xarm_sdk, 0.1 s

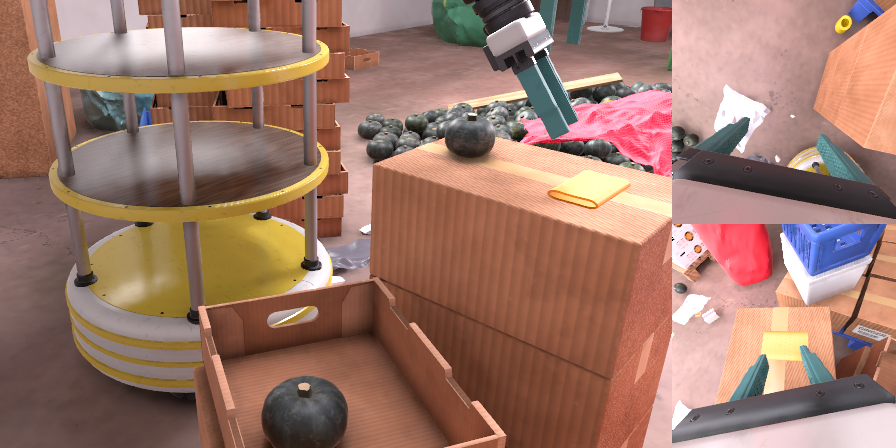R 783 50 662, 54 14 -83, 25 -97 0, 52. L 583 441 700, 0 0 -100, 0 -100 0, 110. Camera 1145 -771 898, -62 66 -41, 73 69 0
right.set_servo_cartesian([783.0, 50.4, 662.2, 179.7, -33.9, 14.8])
right.set_gripper_position(402)
left.set_servo_cartesian([582.6, 440.9, 700.4, -180.0, 0.1, 0.0])
left.set_gripper_position(850)

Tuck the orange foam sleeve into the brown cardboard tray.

right.set_servo_cartesian([785.9, 51.1, 658.3, 179.6, -33.9, 14.7])
left.set_servo_cartesian([582.6, 440.9, 700.4, -179.9, 0.1, 0.0])
